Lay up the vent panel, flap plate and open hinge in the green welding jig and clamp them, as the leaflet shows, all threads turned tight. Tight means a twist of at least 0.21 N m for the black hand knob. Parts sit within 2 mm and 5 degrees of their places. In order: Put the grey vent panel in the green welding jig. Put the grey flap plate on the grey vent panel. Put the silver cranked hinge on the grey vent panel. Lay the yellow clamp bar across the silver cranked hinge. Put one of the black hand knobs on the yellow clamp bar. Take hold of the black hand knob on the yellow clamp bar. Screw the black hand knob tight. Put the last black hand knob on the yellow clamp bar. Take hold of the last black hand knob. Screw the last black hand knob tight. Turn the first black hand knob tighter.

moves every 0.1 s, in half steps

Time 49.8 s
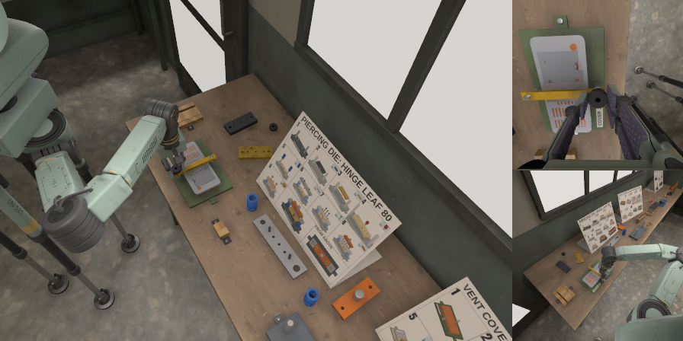C555 R440747426500600500407500463030e407680342

R500504500499610499500e497490503
R500504500500566500500
R500504500500524500500
hold
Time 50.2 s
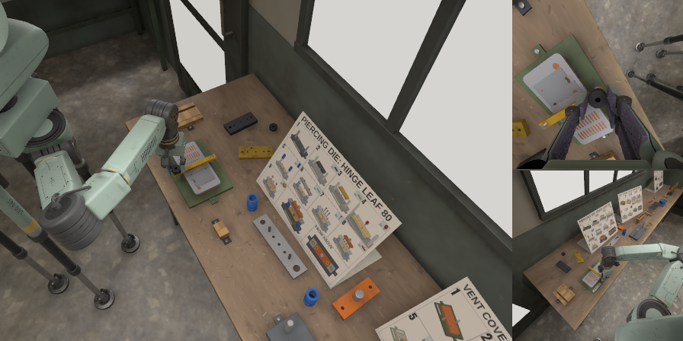C555 R440747426500600500400500503030e406679342

hold
R500504500500500500510
R500504500500500500507
hold
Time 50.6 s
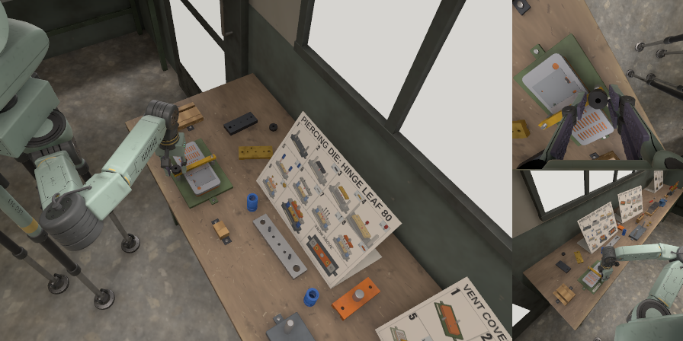C555 R440747426500600500400500503037e406679342

hold
R500498500500492500500
R500500500500450500500e510524496
R501500501500408500500
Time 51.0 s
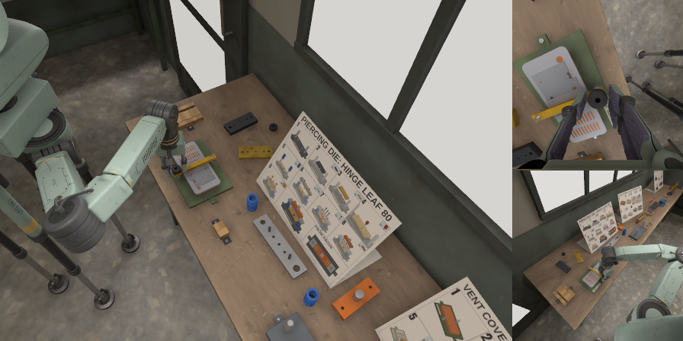C555 R440747426500600500403500476037e407681342

R501500501500390500500e521554493
R500500500500386500500
R500500500500384500500
R500500500500386500500
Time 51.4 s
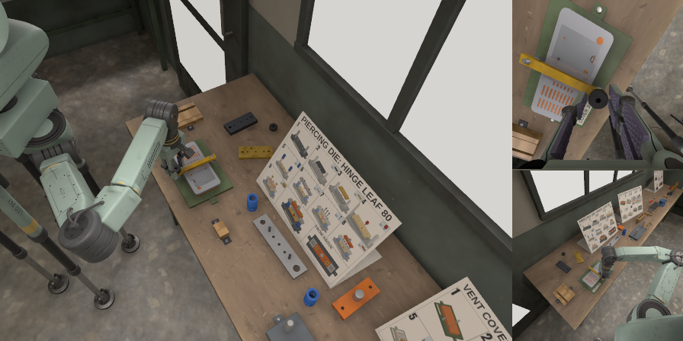C555 R441747426500600500455500410037e411692340

R500500500499386501500e520548500
R500500500499384499500e516536504
R500502500500384500500e503508500
R499500499499386501500
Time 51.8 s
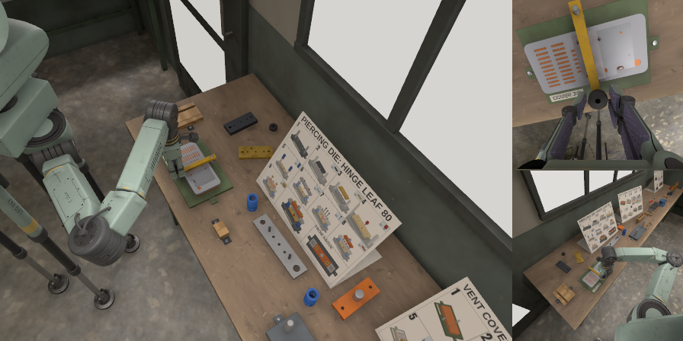C555 R441747426500600500541500409037e414699341

R500500500500382500500e499494501
R501500501500386500500
R499500499500384500500e497494500
R500500500500382500500e499500499
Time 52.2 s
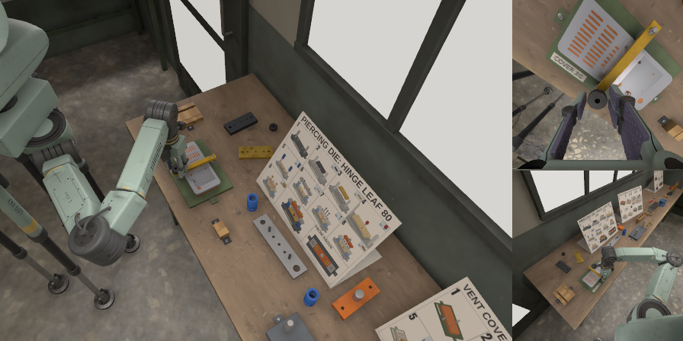C555 R441747426500600500597500474037e414699341

R500500500500386500500e500502500
R500500500499384501500e501502499
R499500499499386501500e499494499
R500500500500384500500e497494500
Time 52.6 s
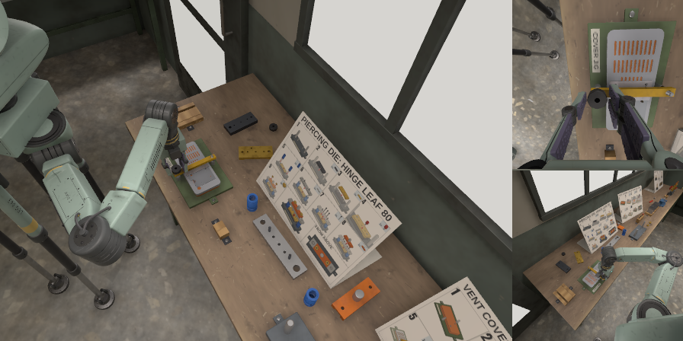C555 R440747426500600500582500558037e414699341

R500500500500384500500e500506497
R500500500500382500500e499500499
R500500500499384501500
R500500500499384501500e500496500
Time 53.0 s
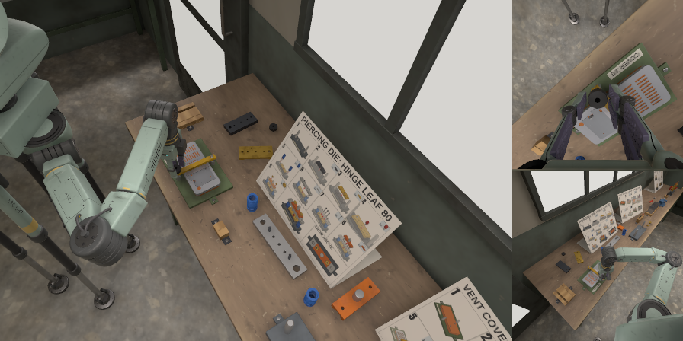C555 R440747426500600500506500600037e414700341

R500500500501386501500e497496500
R500498500500386500500e499498499
R500500500500386500500e500500500
R500500500500392500484
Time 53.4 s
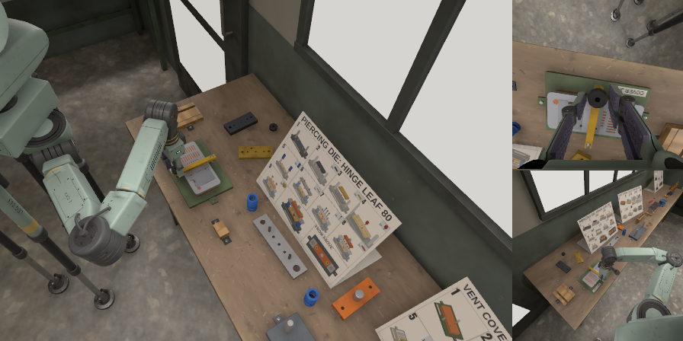C555 R440747426500600500428500569037e414699341

R500500500500430500500
hold
hold
hold
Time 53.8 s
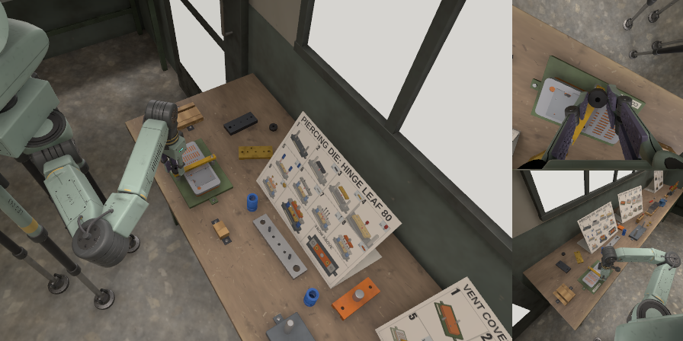C555 R440747426500600500415500553030e415702341

hold
R500500500500508500500
R500500500500550500500
R500500500500594500500
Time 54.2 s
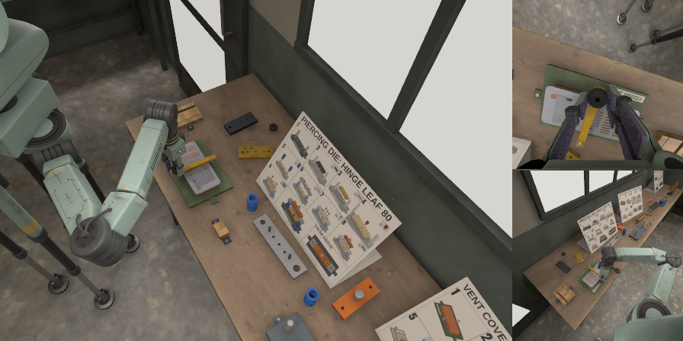C555 R440747426500600500432500574030e414700341

R500500500500612500500e483452498
R500500500500616500500
R500500500500618500500
R499500501500618500500
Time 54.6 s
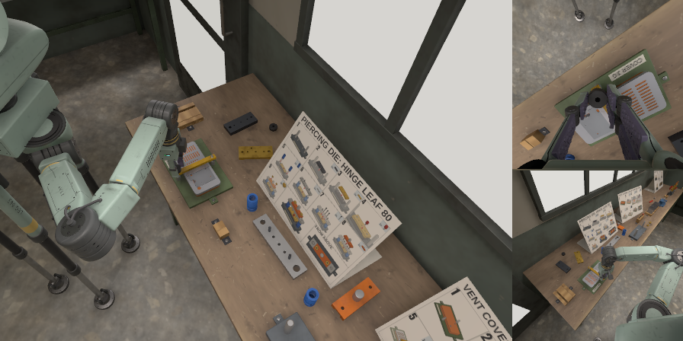C555 R440747426500600500515500599030e410690341

R499500501500616500500
R500500503500618500500e489466506
R500500503500616500500e496482504
R500500503500620500500e503502500
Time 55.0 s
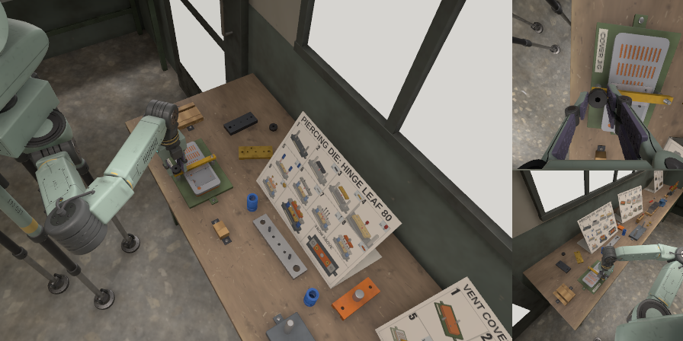C555 R440747426500600500586500551030e408682342

R500500503500618500500e500494503
R501500501500618500500e501500501
R501500501499618499500e501498501
R503500503499616499500e506506500
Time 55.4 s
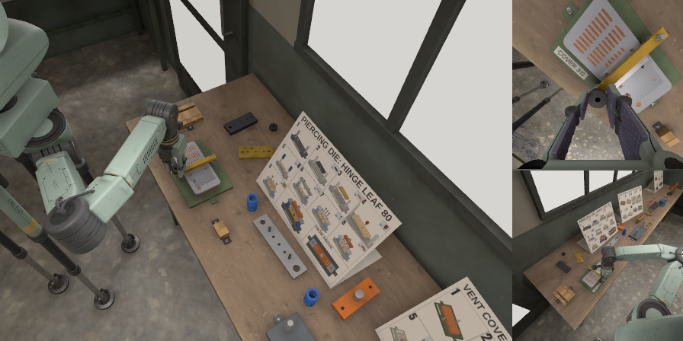C555 R440747426500600500593500464030e408682342

R503500503500618500500e506508500
R503500503501618499500e501502501
R503500503500618497500e499498499
R503500500500618497500e499498501
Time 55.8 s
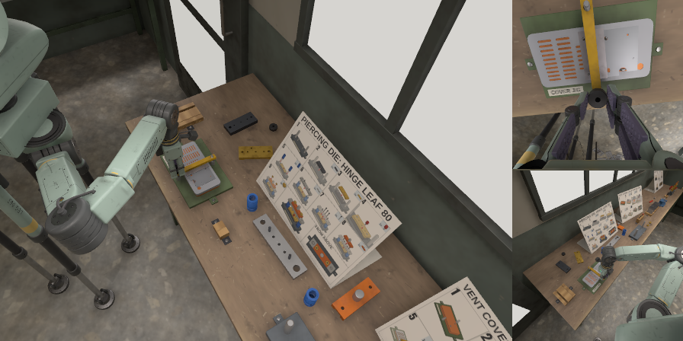C555 R440747426499600500530500405030e408682342

R503500500500618497500e501506499
R503500500499618499500e500494503
R503500500499618499500e501498501
R503500500499618499500e499496501
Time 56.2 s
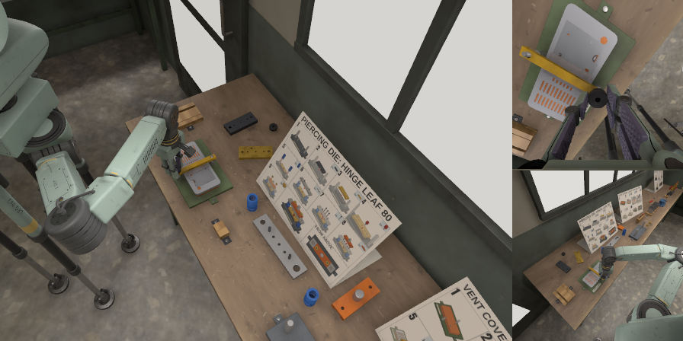C555 R440747426500600500443500418030e408682342

R503500500499616499500e503504500
R501500499499616499500e497490503
R501500499499620499500
R501500499499610499500
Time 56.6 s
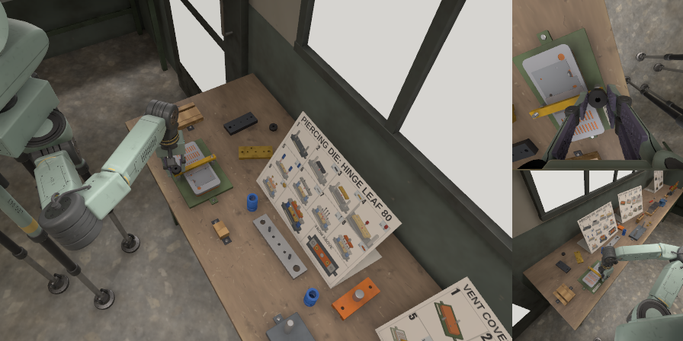C555 R440747426500600500400500491030e406678342

R501500499500566500500e490472510
R501500499500524500500
hold
hold
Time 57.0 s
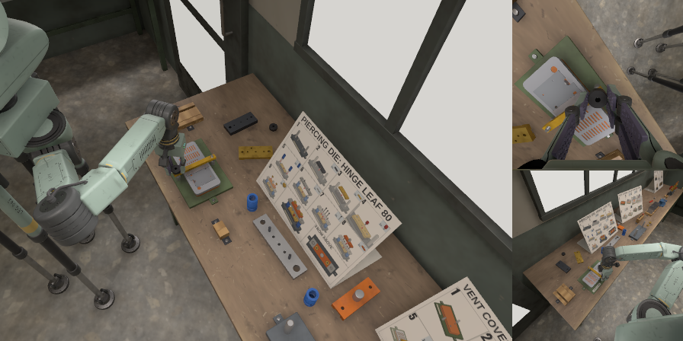C555 R440747426500600500401500511030e405675343

R501500499499500499510
R501500499499500499507
R500500500
hold
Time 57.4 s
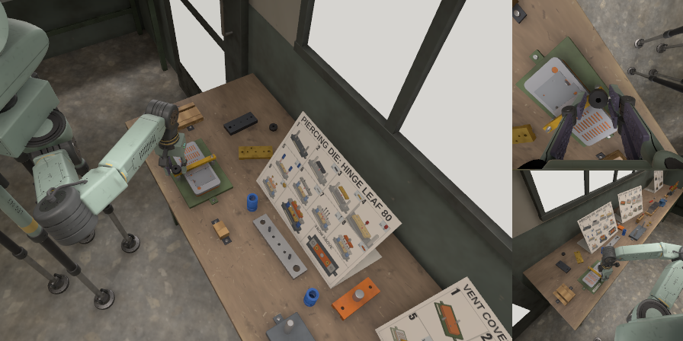C555 R441747426500600500401500511037e405674344

R500500500500490500500
R500500500500450500500
R500500500500408500500
R500502500500388503500e522556488
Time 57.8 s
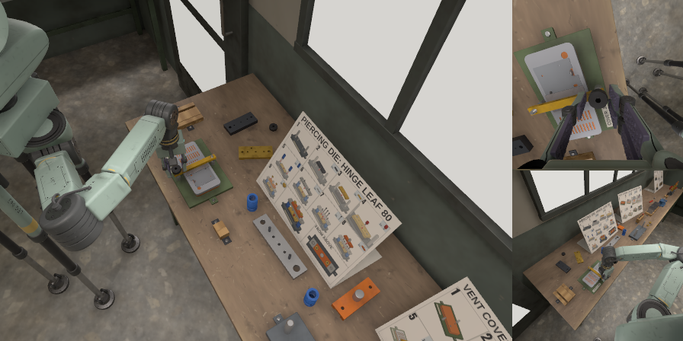C555 R441747426500600500407500464037e406679342

R499502501499382501500
R501500501500382500500
R500500500500384500500e518552495
R500500500500382500500
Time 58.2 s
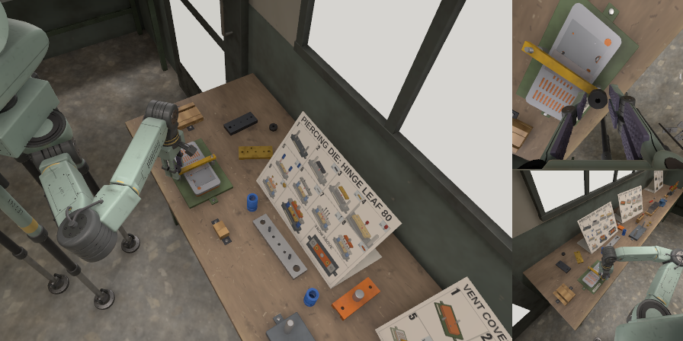C555 R441747426500600500470500405037e411691341

R500500500500384500500
R500500500500382500500
R500500500499384501500e507516498
R500500500499384501500e507506504
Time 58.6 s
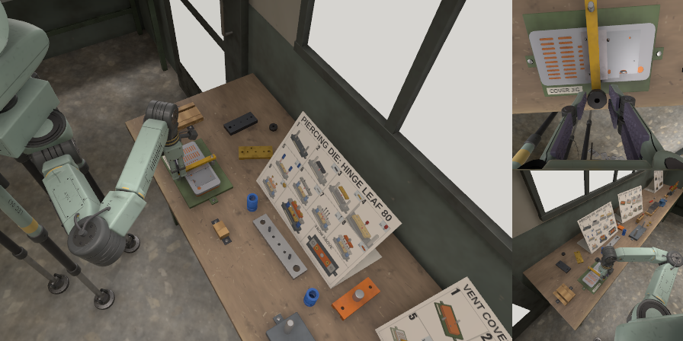C555 R441747426500600500555500417037e413699340

R500500500500382500500e501502501
R500502500500382500500e499500499
R500500500500382500500e501502501
R500500500500382500500e499500499
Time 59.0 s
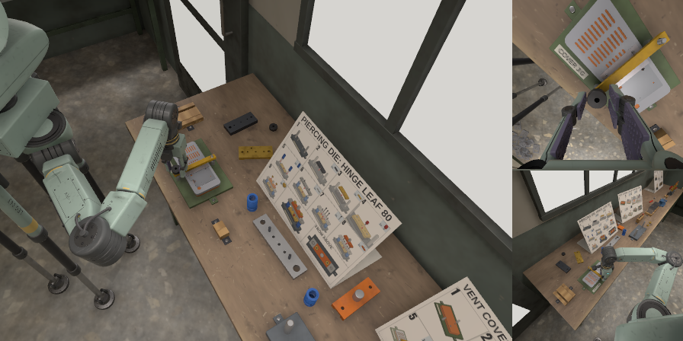C555 R441747426500600500600500491037e414699341

R500500500500382500500
R500500500499384501500e501496501
R500500500499382501500e500494500
R500500500500384500500e496490499
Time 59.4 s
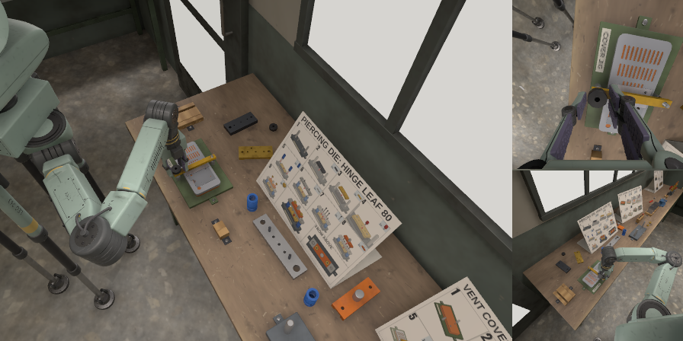C555 R440747426500600500569500572037e414699341

R500500500501384501500e499502499
R500500500500384500500e497498497
R500500500500384500500e500500500
R500500500499382501500e503502500
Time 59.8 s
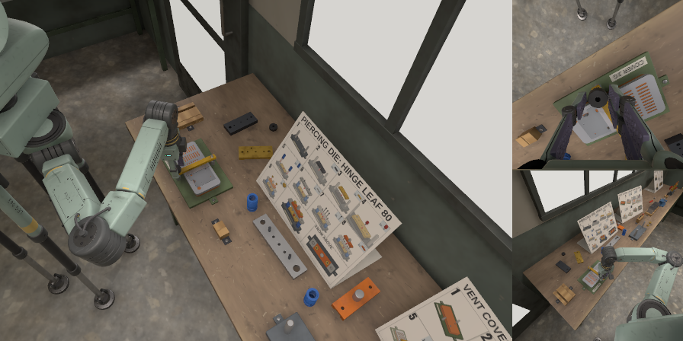C555 R441747426500600500486500599037e414699340

R500500500500382500500e499500499
R500500500500384500500
R500500500500392500484
R500500500500434500500
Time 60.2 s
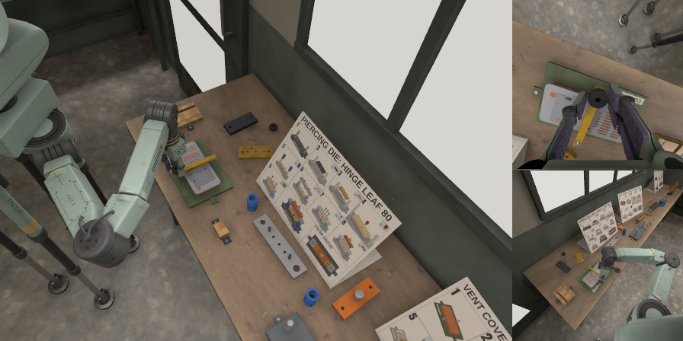C555 R441747426500600500419500559034e415703341

R500500500
hold
R500500500500500500500
hold
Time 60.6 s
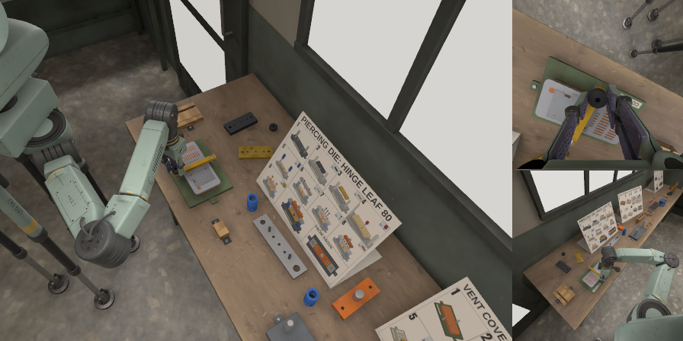C555 R440747426500600500416500555030e415704341

R500500500500508500500
R500500500500550500500
R500500500500594500500
R500500500500612500500e484450499
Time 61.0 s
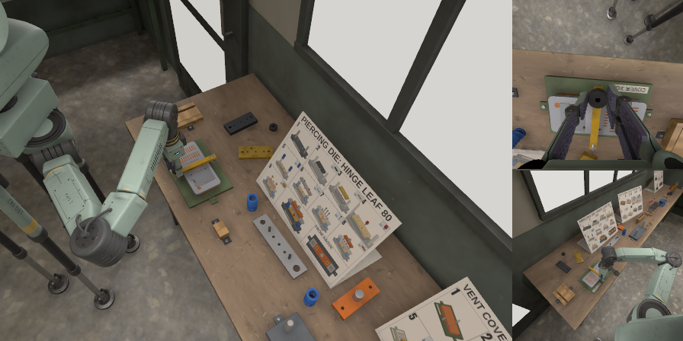C555 R440747426500600500452500588030e414700341

R500500500500616500500
R500500500500616500500
R500500500500618500500
R500500500500618500500
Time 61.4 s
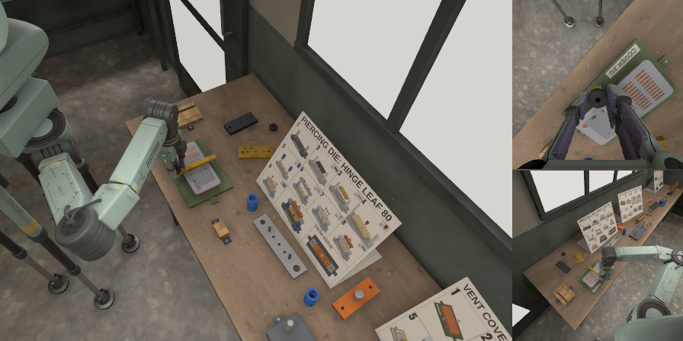C555 R440747426500600500537500593030e410690341

R501500501500618500500
R501500501500618500500e492472506
R501500501500620500500e496482507
R501500501499616499500e500496500
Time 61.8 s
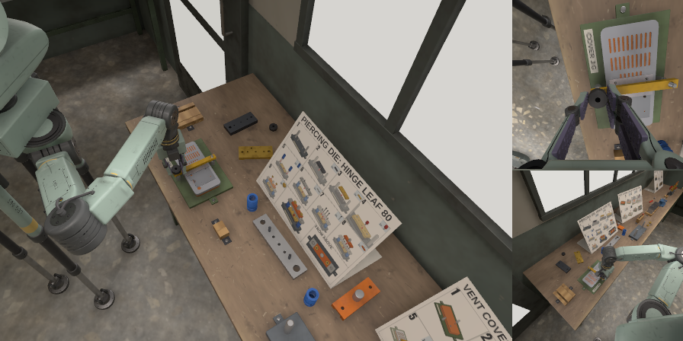C555 R440747426500600500596500528030e408682341

R501500501499616499500e500496500
R501500501500616500500e503504500
R503500500500616500500e503504500
R503500500500618500500e503504500
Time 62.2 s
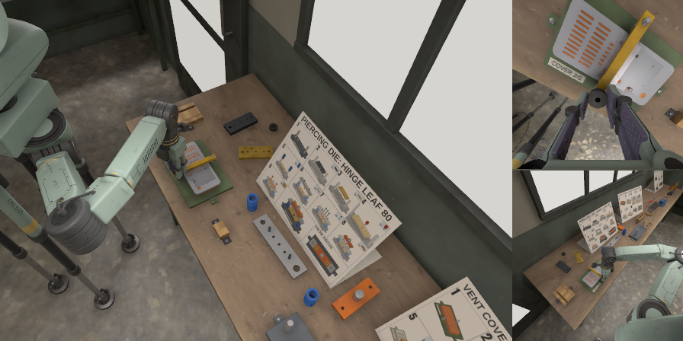C555 R440747426500600500582500442030e408682342

R503500500500618500500e499496501
R503500500499616499500e500500500
R503500500499620499500e504508499
R503500500499618499500e501500499
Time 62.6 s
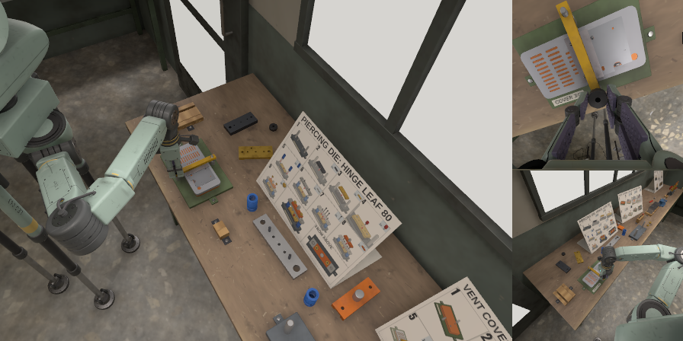C555 R440747426499600500507500400030e408683341

R503500500499618499500e500496500
R503500500499618499500e499490504
R501500499499618499500e503504500
R501500499499620499500e499494501
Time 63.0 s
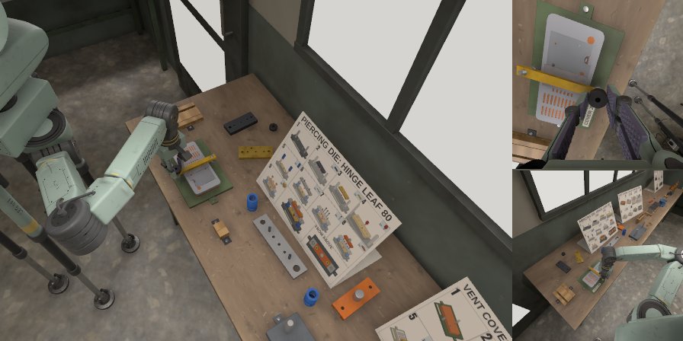C555 R440747426500600500426500432030e408683341

R501500499499618499500e493480504
R501500499499620499500e496486504
R501500499499610499500
R501500499500568500500
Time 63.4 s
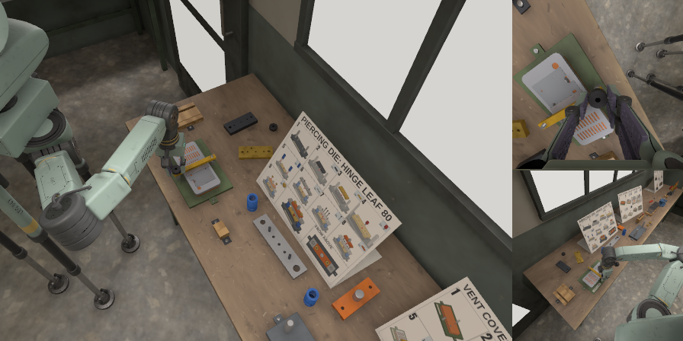C555 R440747426500600500400500508030e406679342

hold
hold
hold
R500500500500500500510
R500500500500500500507
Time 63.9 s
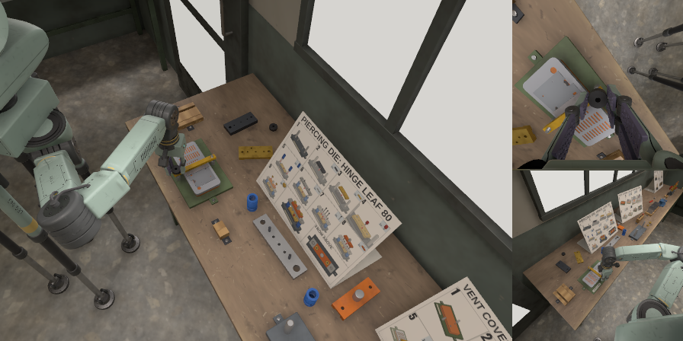C555 R440747426500600500401500513030e406677343

hold
hold
R500500500500474500500e508518497
R500500500500430500500
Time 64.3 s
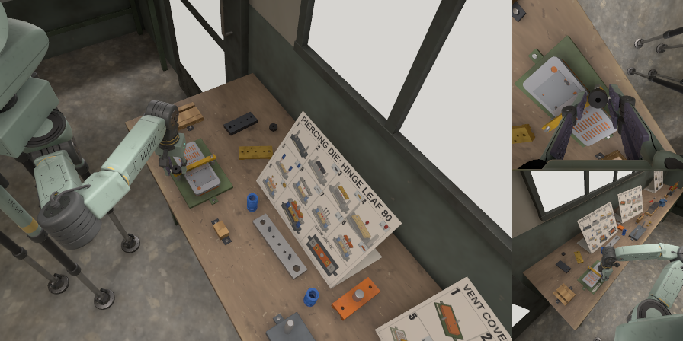C555 R440747426500600500400500505037e406679342

R500500500500400500500
R500500500500394500500e518548495
R500500500499390501500
R500502500500392500500
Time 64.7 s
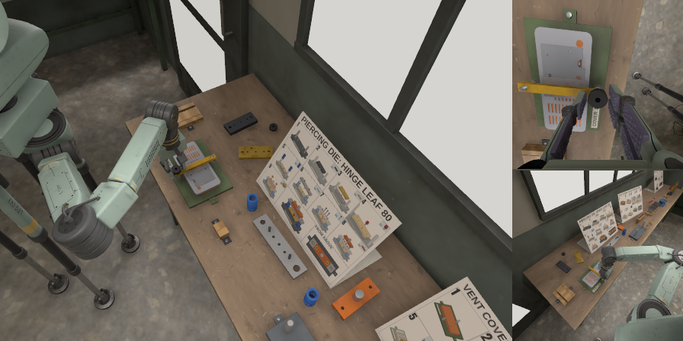C555 R440747426500600500426500433037e410689341

R500500500500390500500e518548498
R500500500500392500500
R500502500500392500500
R500500500500390500500e509524503
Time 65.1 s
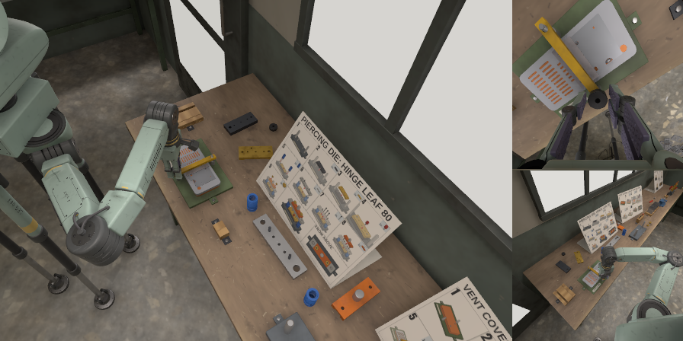C555 R440748426500600500501500400037e413699340

R500500500500392500500e503504503
R500500500500392500500e503504503
R500500500500390500500e499492501
R500500500500390500500
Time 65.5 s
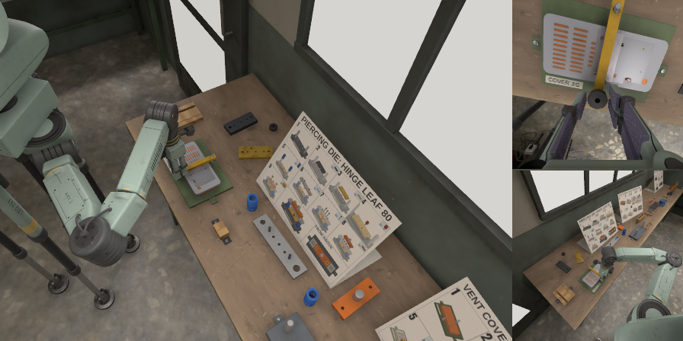C555 R441748426500600500575500434037e414699341

R499500499500392500500e497494500
R500500500500390500500e497496497
R500500500500392500500e500498500
R500500500500390500500e500496503
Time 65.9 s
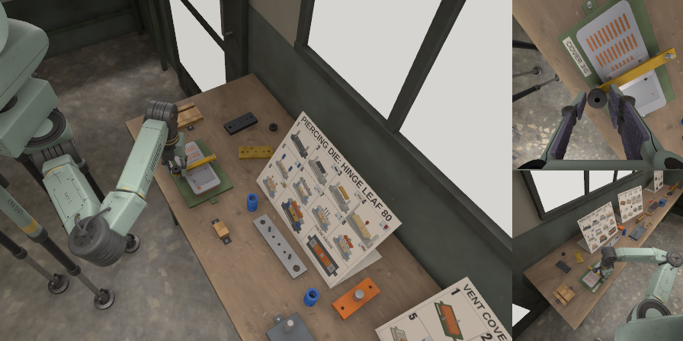C555 R440747426500600500599500511037e414699340

R500500500500392500500
R500500500500392500500e500502500
R500500500500392500500e499498499
R499500499499392501500e500496500
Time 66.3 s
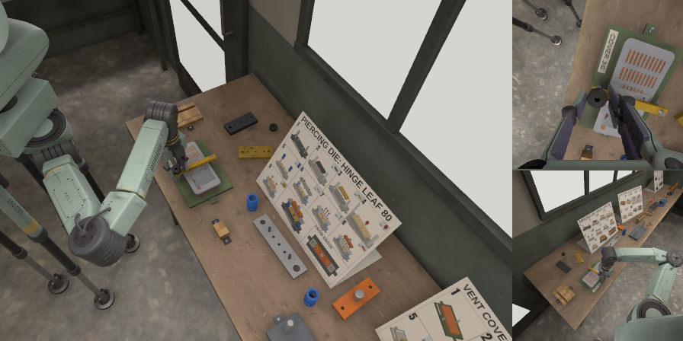C555 R440747426500600500559500580037e414700340

R500500500499390501500e501496501
R501500501500390500500e501504499
R500500500500390500500e497496497
R500500500500390500500e500500500
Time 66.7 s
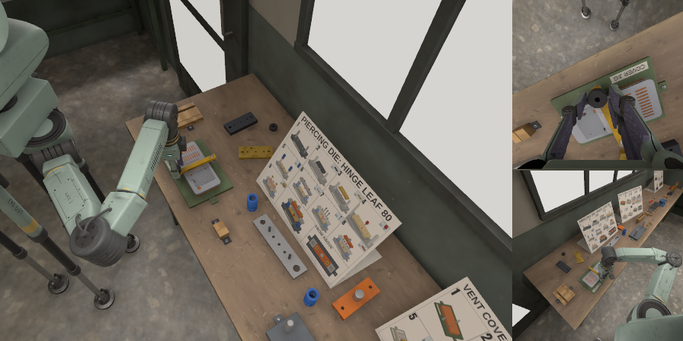C555 R440747426500600500479500598037e414699340

R500500500500394500500
R501500499500392500500
R500502500500416500484
R500500500500462500500
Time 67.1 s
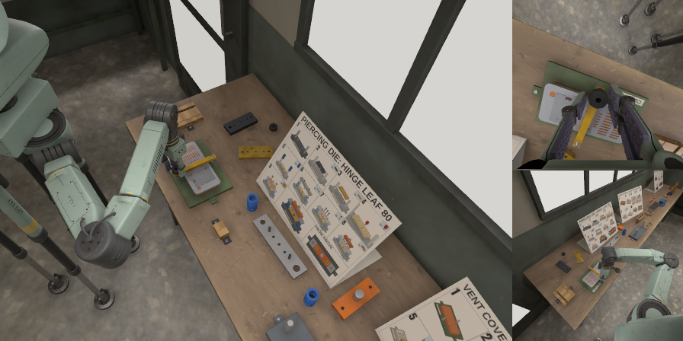C555 R440748426500600500418500557037e415706341

R500500500
hold
R500500500500500500500
hold
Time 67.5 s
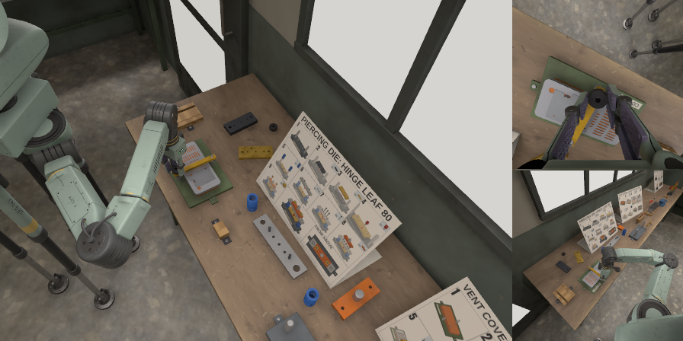C555 R440748426500600500416500554030e416706341

R500500500500526500500
R500500500500574500500
R500500500500606500500
R500500500500614500500
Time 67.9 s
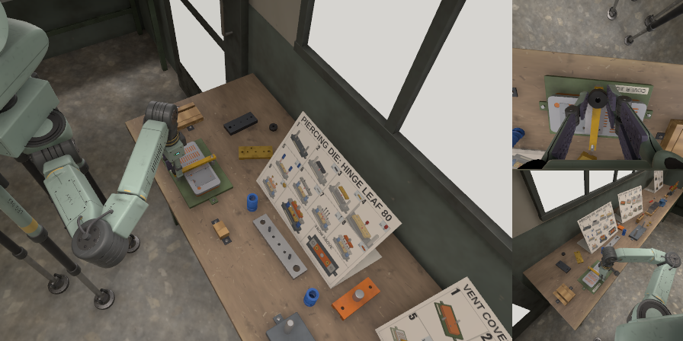C555 R440748426500600500451500587030e414701340

R500500500500616500500
R500500500500620500500
R501500501500618500500
R501500501500616500500
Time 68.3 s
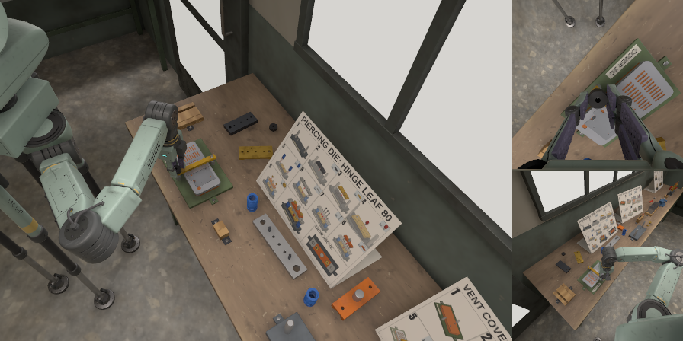C555 R440748426500600500536500593030e411691340

R501500501500620500500e482444507
R501500501500616500500
R500500500499616499500e494482503
R501500501499618499500e503498503
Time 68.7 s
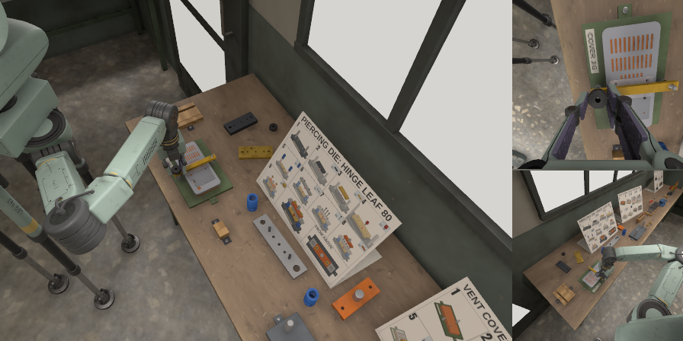C555 R440748426500600500596500530030e408683341

R503500500500618500500e501500501
R503500500500618500500e499496501
R501500499500618500500e499498501
R501500499500616500500e503506500
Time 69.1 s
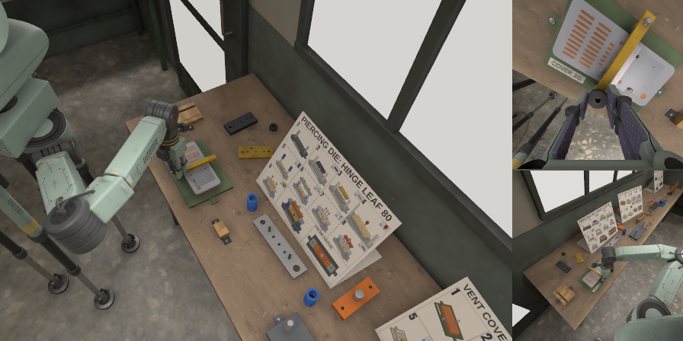C555 R440748426500600500582500443030e408682342

R501500499499618499500e501500501
R501500499499620499500e503508497
R501500499499616499500e499494501
R501500499499616499500e501498501
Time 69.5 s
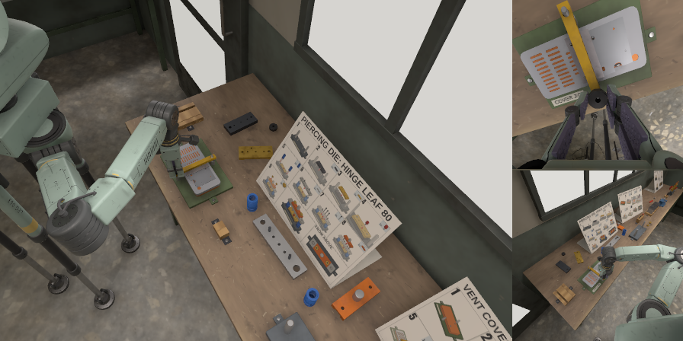C555 R440748426500600500508500400030e408683342

R501500499499620499500e501498501
R501500499499618499500e501500501
R500500500499616499500e499492504
R500500500499616499500e501498501
